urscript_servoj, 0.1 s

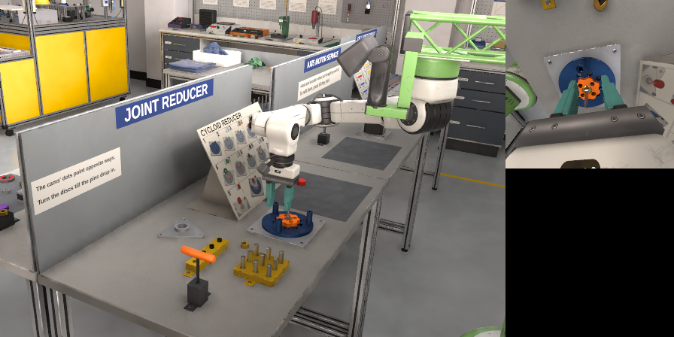R joints 41 76 -91 117 -103 95 -6, 681 117 942, 0 0 -100, 99 -15 0, 43. Torso joints 431. Base. Camera 364 1418 1570, 27 -89 -36, -95 -31 4
servoj([0.7172, 1.3316, -1.5858, 2.0438, -1.7892, 1.6626, -0.1071])
rq_move(137)
set_torso([0.431])
set_base([0.000, 0.000, 0.0000])

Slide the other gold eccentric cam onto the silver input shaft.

servoj([0.5552, 1.3314, -1.5448, 1.8985, -1.7885, 1.6670, -0.1057])
rq_move(147)
set_base([0.000, 0.000, -0.0001])
